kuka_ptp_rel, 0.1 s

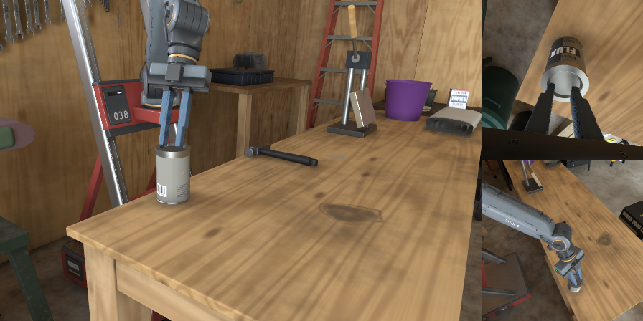R joints 40 28 88 -15 46 39, 614 -496 888, 13 -35 -93, 94 35 0, 26. Torso joints 459. Camera 1164 -1081 1101, -51 81 -30, 84 55 5

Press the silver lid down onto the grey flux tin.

PTP_REL {A1 -0.08, A2 -0.94, A3 -0.44, A4 0.07, A5 0.84, A6 -0.20}
GRIP(66.0)
